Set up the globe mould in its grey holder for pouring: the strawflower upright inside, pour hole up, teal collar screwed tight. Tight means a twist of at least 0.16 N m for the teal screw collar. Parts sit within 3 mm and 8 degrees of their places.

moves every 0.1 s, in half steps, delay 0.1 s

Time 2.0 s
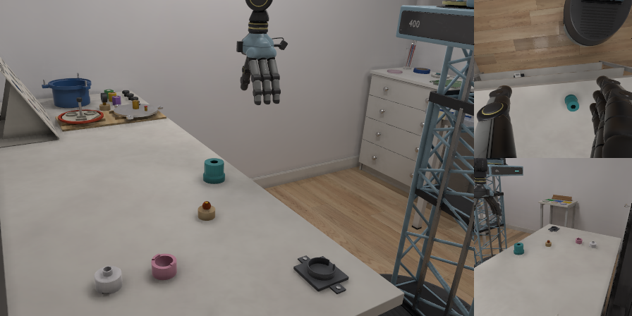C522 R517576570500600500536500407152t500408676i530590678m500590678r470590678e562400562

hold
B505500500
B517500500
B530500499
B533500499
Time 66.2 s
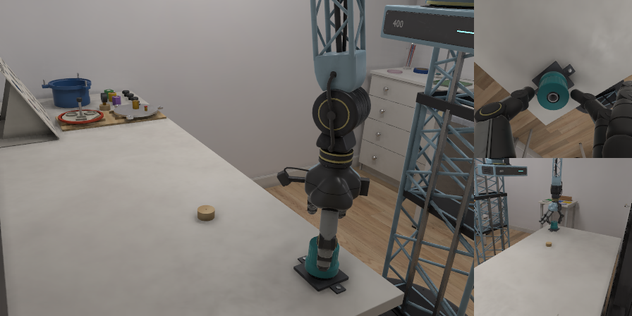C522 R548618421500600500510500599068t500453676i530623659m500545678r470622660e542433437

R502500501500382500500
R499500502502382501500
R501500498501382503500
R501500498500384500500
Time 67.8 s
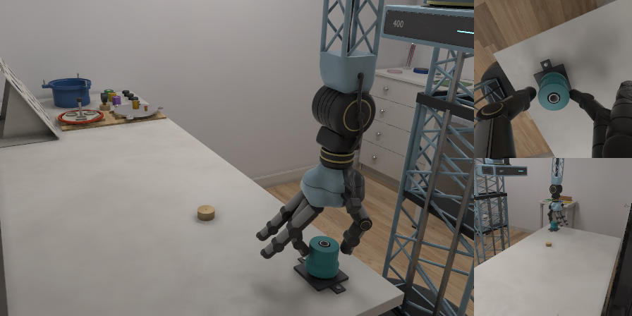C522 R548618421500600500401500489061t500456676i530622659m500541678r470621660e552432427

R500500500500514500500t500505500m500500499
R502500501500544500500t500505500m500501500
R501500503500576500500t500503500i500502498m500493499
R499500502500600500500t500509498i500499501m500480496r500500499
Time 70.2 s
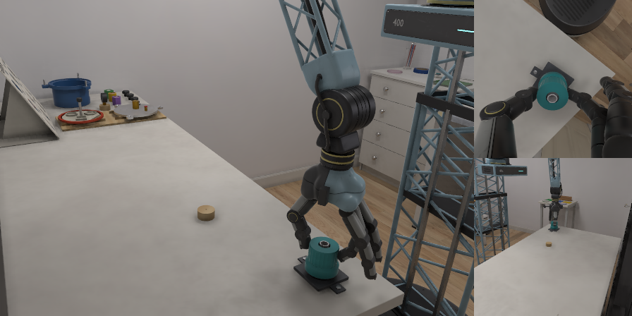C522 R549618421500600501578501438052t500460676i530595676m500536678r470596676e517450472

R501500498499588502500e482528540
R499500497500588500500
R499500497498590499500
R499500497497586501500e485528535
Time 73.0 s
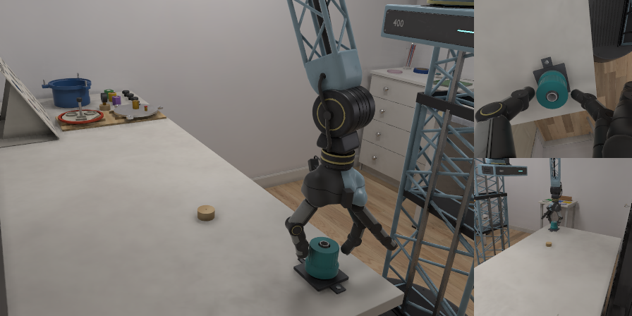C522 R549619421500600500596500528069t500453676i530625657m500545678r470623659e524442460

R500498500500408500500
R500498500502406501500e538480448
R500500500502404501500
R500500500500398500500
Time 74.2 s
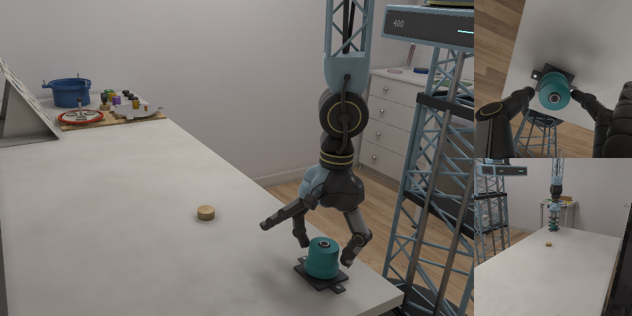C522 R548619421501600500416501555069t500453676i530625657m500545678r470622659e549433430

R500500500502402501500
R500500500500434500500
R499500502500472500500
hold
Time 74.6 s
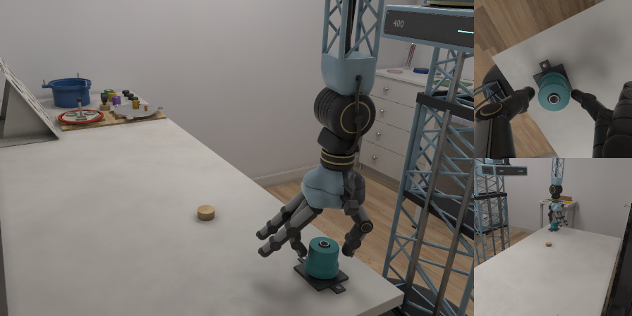C522 R549619420500600500400500490069t500453676i530625657m500545678r470622659e551433428

hold
R501500498500504500500t500501500m500499500r500502498
R500500500500506500500t500504500m500496500
Rt500505500m500495500
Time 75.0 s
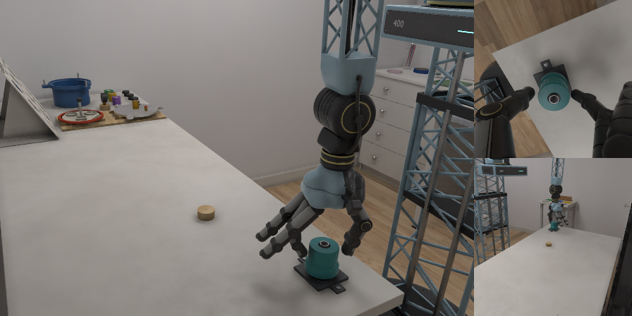C522 R549619421500600500401500489069t500453676i530625657m500545678r470622659e551433428

Rt500505500m500495500r500503497
R500500500500506500500t500505500m500495500
R500498500500516500500t500505500m500495500
R500498500500544500500t500505500m500500499
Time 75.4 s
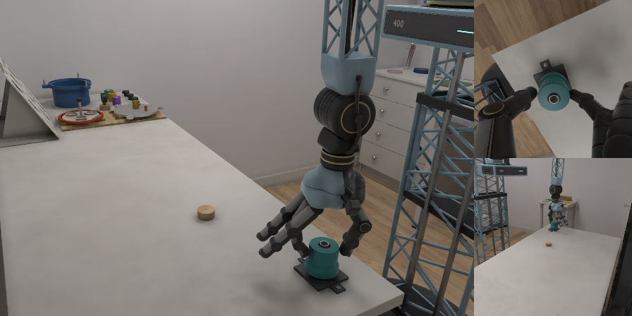C522 R549619421500600500400500492059t500458676i530625657m500540678r470621661e551433427

R502500501500576500500t500506500m500501500
R501502503500600500500t500504499m500493499
R499500502498612499500t500510498i500497503m500480496r500501499
R499500502498616499500t500516495i500493506m500469491r500497502
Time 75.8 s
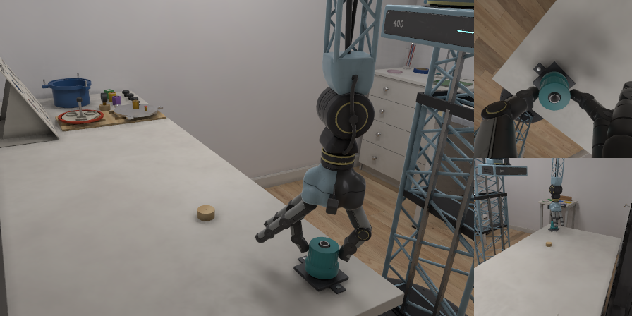C522 R549619421500600500408500539055t500462676i530625657m500541678r470621661e550433428

R499500502498616499500t500519494i500491508m500468490r500494505
R502500501500616500500t500520494i500492506m500468490r500494505
R502498501500614500500i500492506m500469491r500495503
R502498501500610500500i500494505r500496503
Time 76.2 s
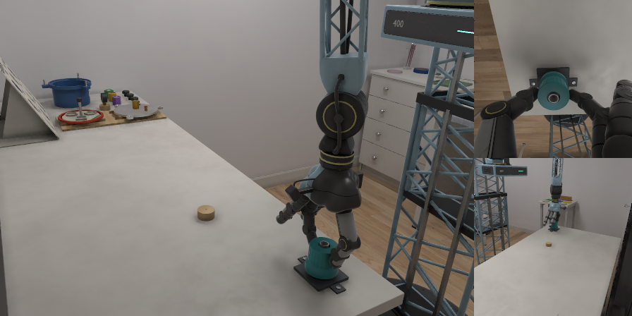C522 R548619421500600500467500595052t500462676i530616665m500538678r470613667e544434434

R503498502498606499500r500496503
R503498502498602499500i500499500r500495503
R503500502498600499500i500498501r500498501
R503498502498596499500i500495503
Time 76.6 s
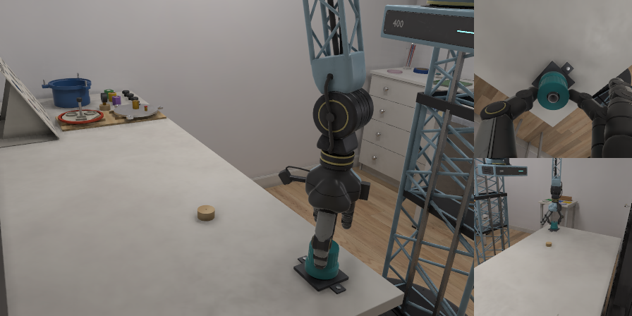C522 R548619421500600500543500590052t500461676i530608670m500537678r470607671e533437447

R503498499498594499500i500494503r500498501e459524560
R503500499498592499500
R503498499498592499500i500496502r500496502
R504498500500592500500i500495502r500496502e471526548
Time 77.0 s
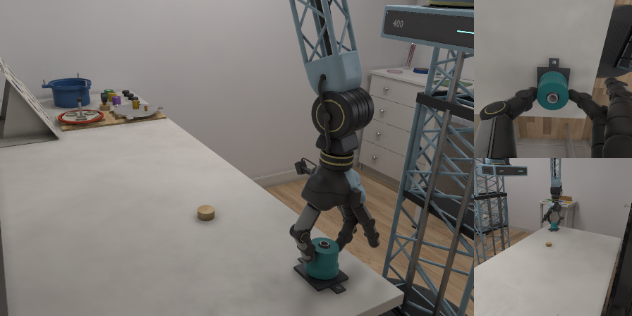C522 R548619421500600500594500534052t500461676i530602673m500536678r470604672e523443461

R504500500500592500500
R503498499497590501500i500496502m500471491r500496502
R503498499497588501500i500497501e476526542
R503500499498588499500
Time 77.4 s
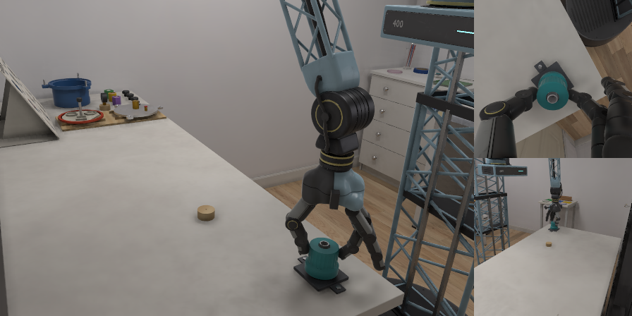C522 R549619421500600500597500477052t500461676i530597675m500536678r470601674e519447467

R503500499498588499500r500497501
R503498499500588500500e482528540
R503500499500588500500
R502500501500588500500r500498501
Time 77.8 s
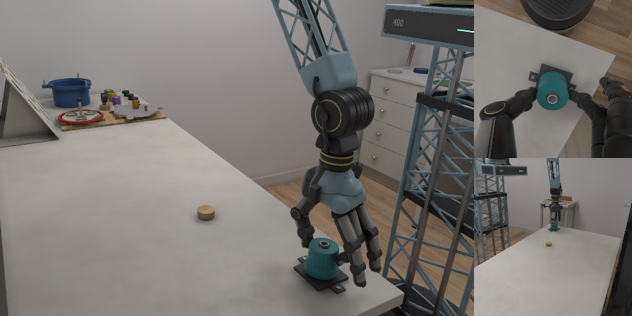C522 R549619421500600500564500423052t500461676i530594676m500536678r470597676e515453475

R502498501497588501500e485530540
R502500501499588502500
R502500501497570501500
R503498499500536500500
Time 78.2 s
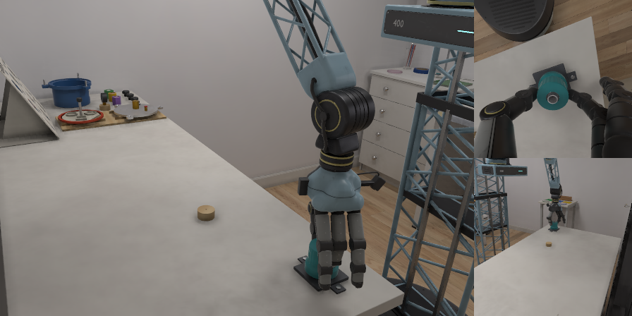C522 R548619421500600500505500400052t500461676i530594676m500536678r470595676e512459483

R503498499500508500500
hold
hold
R500500500500500500500
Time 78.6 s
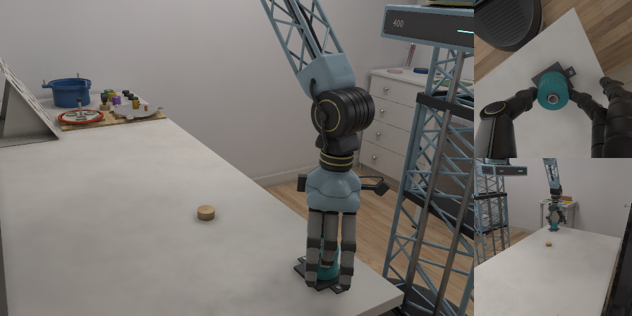C522 R548619421500600500489500401052t500461676i530594676m500537678r470595676e511460485

hold
hold
hold
R502498501500494500500t500513497m500482496
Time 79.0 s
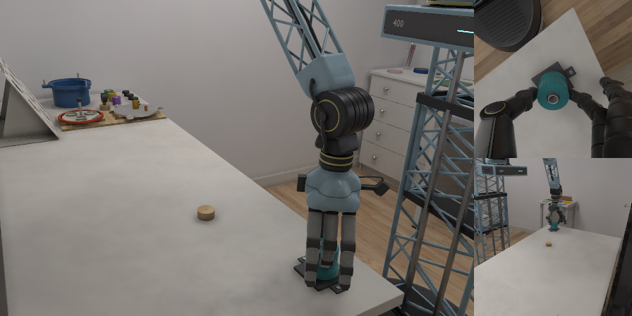C522 R548619421500600500488500401052t500461676i530594676m500537678r470595676e511460485

R503498499500492500500t500502500m500497500
R501500498500494500500t500499500m500500501
R501500498500496500500m500500499
R501500498500494500500t500499500m500500499
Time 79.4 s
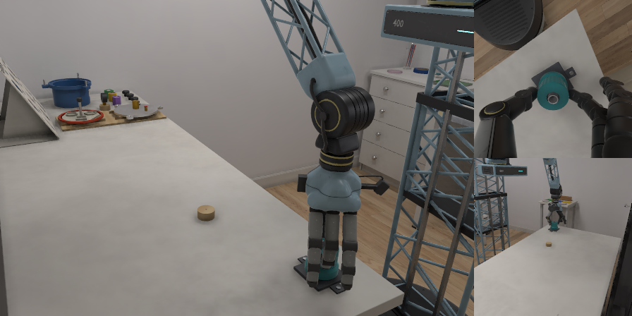C522 R549619421500600500492500400055t500460676i530594676m500539679r470595676e511460484

R500500500500484500500m500501500
R500498500500458500500t500496500m500504500
R500498500500430500500t500493500i500513493m500507500r500514493e510476474
R500500500500414500500t500493500i500520489m500505500r500517491
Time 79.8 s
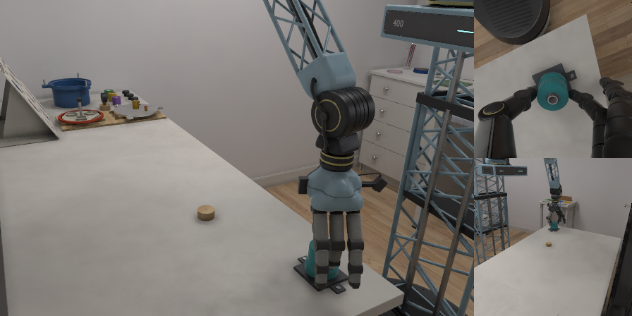C522 R549619421500600500513500401060t500457676i530595676m500541678r470595676e512458482

R500500500500410500500t500496500r500516490
R498500499502410501500t500499500i500514491r500513491e516472463
R498498499502410501500i500512491r500512491
R500500500500410500500i500509493r500510492
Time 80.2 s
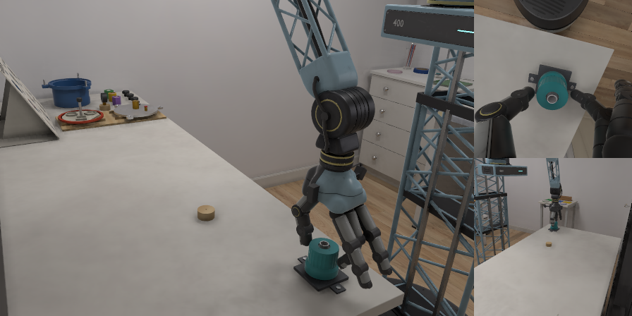C522 R549619421500600500570500428069t500452676i530617663m500545678r470617664e515452475

R500498500500410500500
R502500501500412500500i500502498r500503497e520478461
R500500500502412501500
R498500499502410501500i500501499e523478460
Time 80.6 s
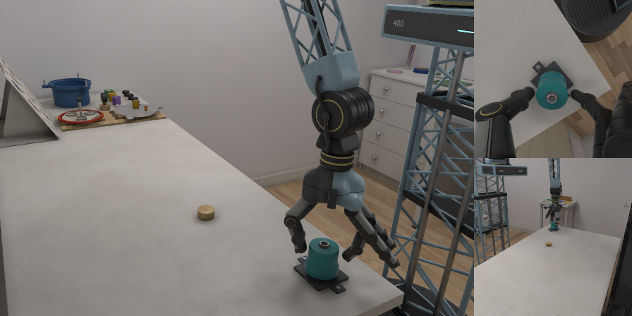C522 R549619421500600500599500484069t500453676i530623658m500545678r470623659e519447467

R501500498500408500500i500503497r500504497
R500500500500408500500
R499498502500406500500r500502498
R500500500500406500500r500501499e532478451
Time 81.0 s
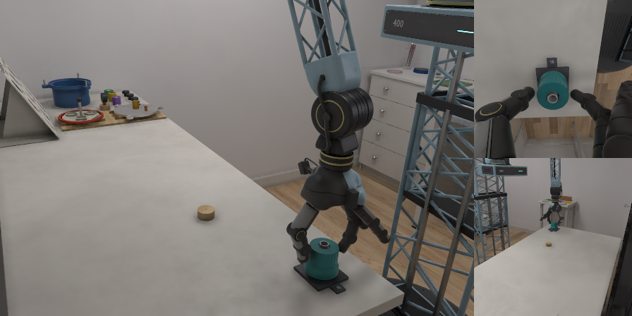C522 R549619421500600500587500548069t500453676i530622659m500545678r470624657e525442459

R501500498502406501500
R500500500502404501500
R501500498500400500500
R500498500500398500500
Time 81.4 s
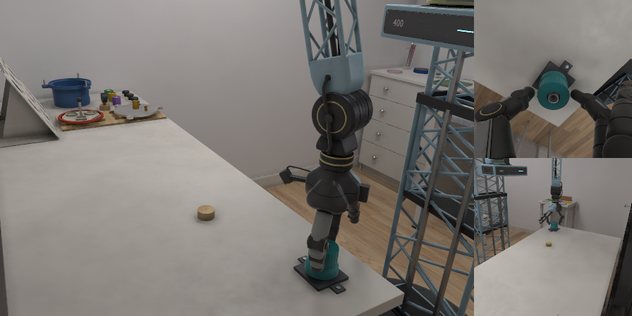C522 R548619420500600500528500596069t500452676i530622659m500545678r470625657e535437444

R500500500500394500500
R502500501502388501500
R500500500501386503500
R500498500499386502500
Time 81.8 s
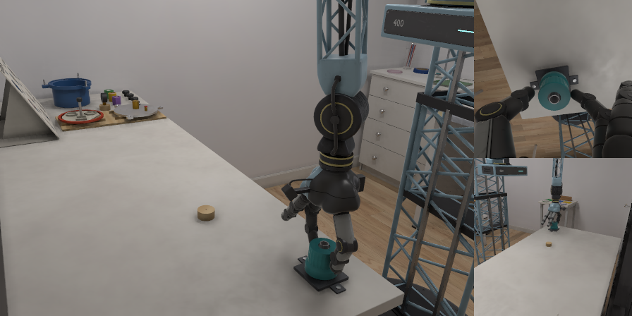C522 R548619420500600500460500592069t500452676i530622659m500545678r470625657e544435434

R499500502500386500500
R500500500502384501500
R504500497502388501500
R500500500502398501500
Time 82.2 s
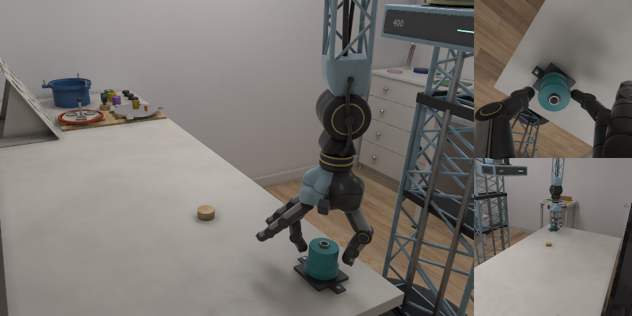C522 R549619420500600500403500522069t500452676i530622659m500545678r470625657e550434428

R499500502500426500500
R499500502500466500500
R501500503500492500500
hold
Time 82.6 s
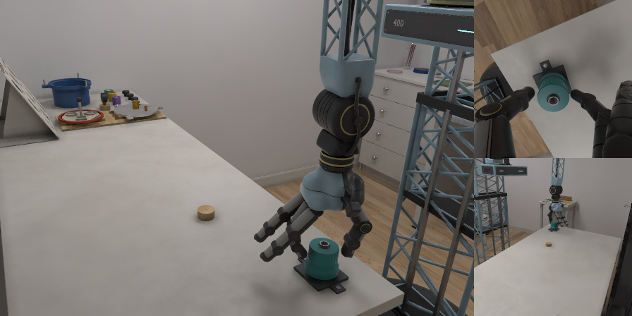C522 R548619420500600500401500489069t500453676i530622659m500545678r470625657e551434427

R500500500
R500500500500504500500t500504500i500502498m500497500
R500500500500506500500t500505500m500495500
Rt500505500m500495500
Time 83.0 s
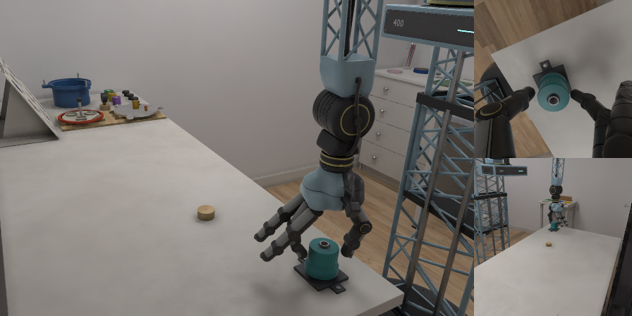C522 R548619421500600500401500490066t500454676i530622660m500543678r470625657e551434427

Rt500505500i500503497m500495500
R500498500500504500500t500505500m500495500
R500498500500508500500t500505500m500499500
R500500500500528500500t500505500
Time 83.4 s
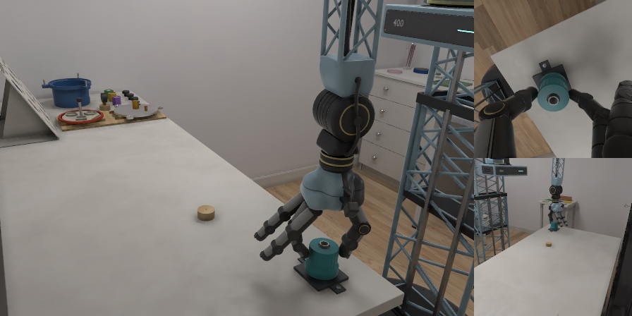C522 R548619420500600500400500494056t500460676i530621661m500539678r470625657e551434427

R500500500500560500500t500504499m500493498r500499501
R499500502500590500500t500510498i500501499m500480496r500494505
R499500502500608500500t500517496i500497503m500470492r500493506
R502500501498614499500t500519495i500494505m500469491r500492506
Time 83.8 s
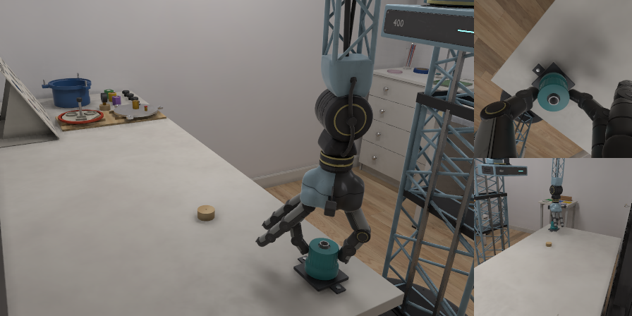C522 R548619420500600500413500549052t500461676i530619662m500537678r470620661e550434428

R503500502498616499500t500520494i500493506m500469490r500492506
R503500502498616499500i500493505m500468490r500492506e463504541
R503500502500618500500i500494504r500492505e452508553
R506500501501614498500i500494504m500469491r500492505
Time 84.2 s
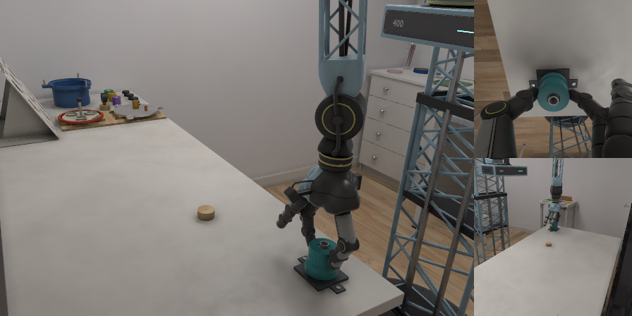C522 R548620421499600500478500598052t500462676i530610668m500537678r470611668e542435436

R506500501499608497500i500494504r500492505e433520579
R507500499498602499500i500495503r500492505
R507500499498598499500r500492505
R505500498498596499500
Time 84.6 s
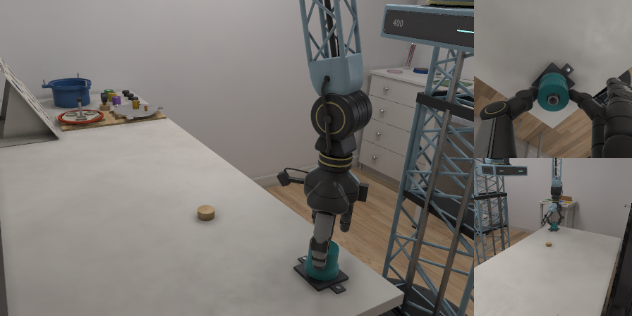C522 R548620421500600501543499590052t500462675i530604672m500537678r470602673e533438447

R506500497498596499500t500520495i500498501e458526563
R506500497497594501500
R506498497497594501500i500497501
R506500494498592499500e468528549
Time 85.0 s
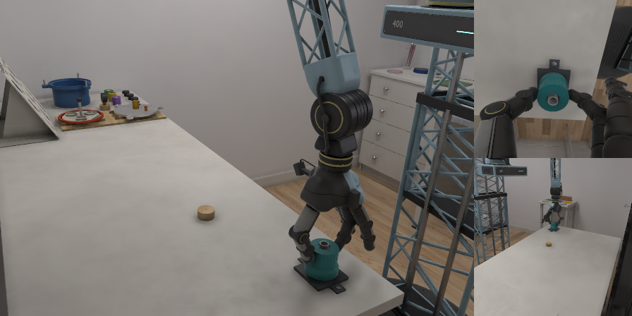C522 R548620421500600501590500543052t500461676i530602673m500537678r470598676e525443458

R504500493498592499500i500497501r500500499e470530550
R503500495497592501500i500496502e474530547
R503500495497592501500i500495502r500499500
R501500494497584501500r500497501
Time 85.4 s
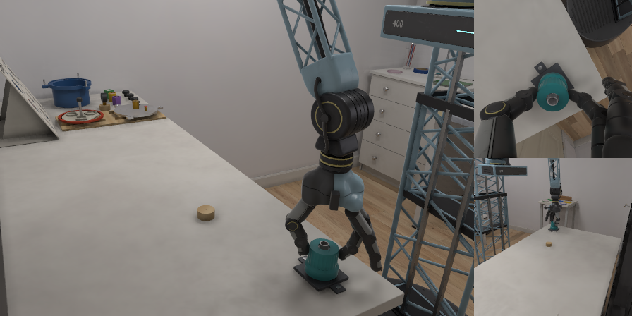C522 R549620421500600501595500470052t500461676i530597675m500536678r470597675e518450470

R501500494498572499500
R501500494500558500500e485520526
R499500493499548502500
R498500495499542502500
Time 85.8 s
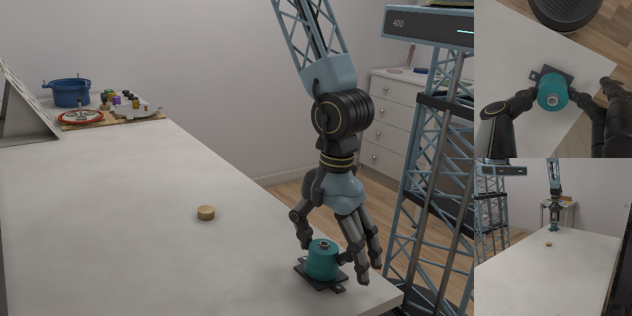C522 R549620421500600501575500434052t500461676i530595676m500536678r470595676e515453474

R498500495497538501500
R498500495498534499500
R498500495500534500500
R498500495499536502500e493516517
